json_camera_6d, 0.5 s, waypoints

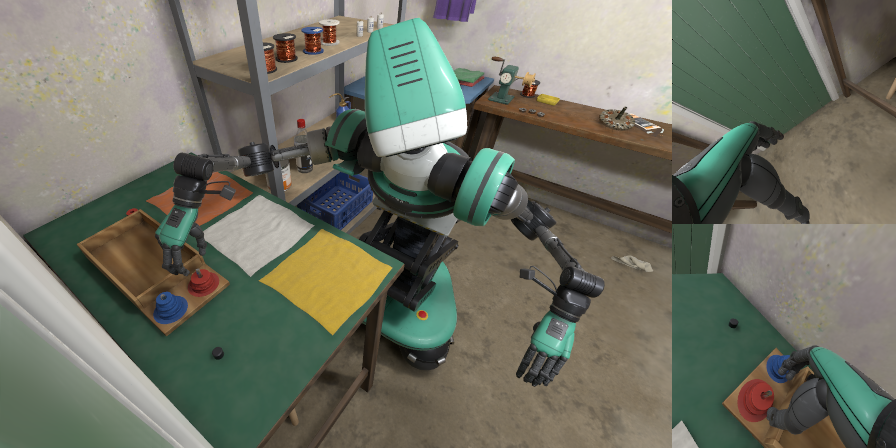R -341 86 796, 1 73 68, -42 62 -66, 49, tips 15 15 124, 24 78 125, 6 79 125, -10 41 66, -22 39 59. L 474 323 825, 1 73 68, 59 -56 58, 96, tips 15 12 123, 21 -106 124, 4 -106 125, -13 -107 122, -28 -104 102. Base. Camera 1488, -1 -73 -68
{"right": {"position": [-0.341, 0.086, 0.796], "rotation": [0.908, 0.281, -0.312, -0.419, 0.619, -0.664], "gripper": 0.049, "thumb": [0.015, 0.015, 0.124], "index": [0.024, 0.078, 0.125], "middle": [0.006, 0.079, 0.125], "ring": [-0.010, 0.041, 0.066], "little": [-0.022, 0.039, 0.059]}, "left": {"position": [0.474, 0.323, 0.825], "rotation": [-0.806, -0.396, 0.440, 0.592, -0.556, 0.584], "gripper": 0.096, "thumb": [0.015, 0.012, 0.123], "index": [0.021, -0.106, 0.124], "middle": [0.004, -0.106, 0.125], "ring": [-0.013, -0.107, 0.122], "little": [-0.028, -0.104, 0.102]}, "base": [0.000, 0.000, 0.000]}

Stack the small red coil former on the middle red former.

{"right": {"position": [-0.360, 0.067, 0.817], "rotation": [0.893, 0.302, -0.335, -0.451, 0.609, -0.653], "gripper": 0.049, "thumb": [0.015, 0.015, 0.124], "index": [0.024, 0.078, 0.126], "middle": [0.006, 0.078, 0.125], "ring": [-0.010, 0.041, 0.066], "little": [-0.021, 0.039, 0.059]}, "left": {"position": [0.474, 0.323, 0.825], "rotation": [-0.806, -0.396, 0.440, 0.592, -0.556, 0.584], "gripper": 0.096, "thumb": [0.015, 0.012, 0.123], "index": [0.021, -0.106, 0.124], "middle": [0.004, -0.106, 0.125], "ring": [-0.013, -0.107, 0.122], "little": [-0.028, -0.104, 0.102]}, "base": [0.001, 0.007, 0.029]}
